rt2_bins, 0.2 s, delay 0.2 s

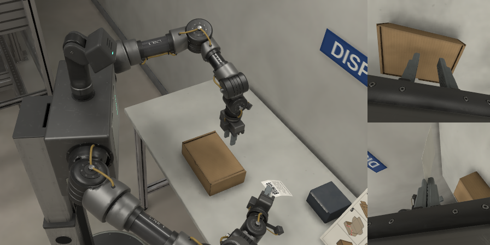R 643 -124 1080, 50 85 -19, -22 -8 -97, 0. L 556 151 1059, 2 1 -100, 36 -93 0, 36. Base. Camera 222 -930 2260, 9 70 -71, 99 -10 4

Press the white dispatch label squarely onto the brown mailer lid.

0 128 128 128 128 128 128 255 128 128 128 128 128 128 171 128 128 128
